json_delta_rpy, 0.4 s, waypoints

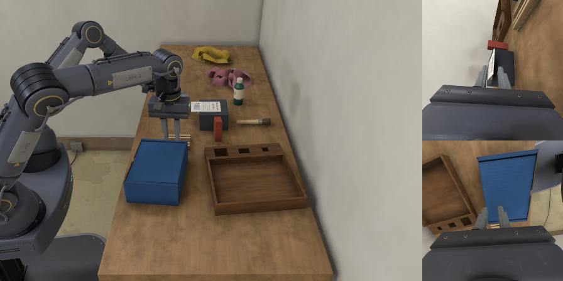R 527 -76 174, 2 -1 -100, -97 26 -2, 23. L 607 295 81, 60 -79 -9, -12 1 -99, 23. Base. Camera 483 -943 772, 15 80 -58, 99 -17 2

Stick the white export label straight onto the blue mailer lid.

{"right": {"position": {"x": 0.1, "y": 0.0, "z": -0.1}, "rotation": {"roll": 0.0, "pitch": 0.1, "yaw": 0.0}}, "left": {"position": {"x": 14.8, "y": -18.6, "z": -2.3}, "rotation": {"roll": 0.0, "pitch": 0.1, "yaw": 0.5}, "grip": 0.14}}
